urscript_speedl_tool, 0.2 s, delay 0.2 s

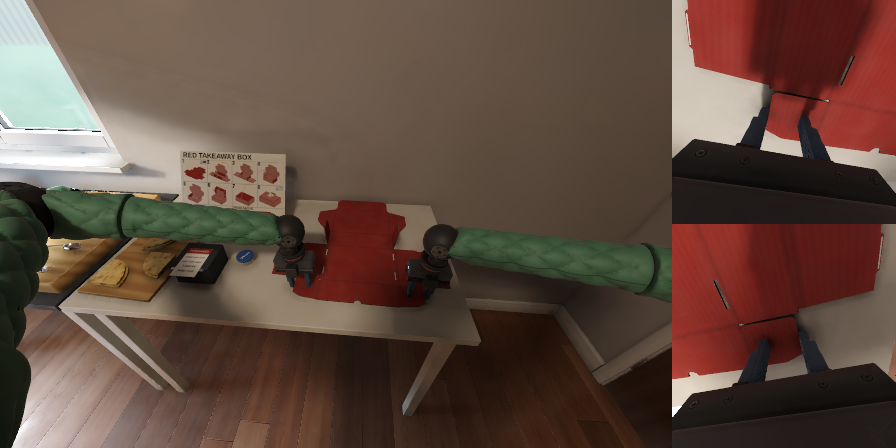R 245 621 450, -7 100 0, 99 7 -11, 42. L -111 622 489, 7 100 -1, 99 -7 -11, 41. Base. Head 5 38. Camera 640, 0 62 78, 100 0 0

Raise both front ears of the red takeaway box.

speedl(in_tool([-0.002, -0.025, -0.074, 0.37, 0.02, 0.00]), a=5) # right
rq_move(161) # right
speedl(in_tool([0.000, 0.028, -0.072, -0.37, 0.00, -0.02]), a=5) # left
rq_move(162) # left
set_base([0.000, 0.000, 0.00])
set_head([0.00, 0.00])
